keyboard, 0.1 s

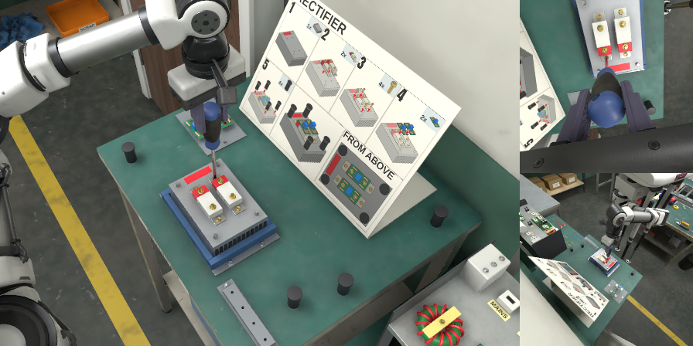R -80 670 612, -2 100 1, -80 -1 -60, 33. Base. Camera 906, 0 80 60, 100 0 0

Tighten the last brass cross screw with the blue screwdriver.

> a1 e12 x9
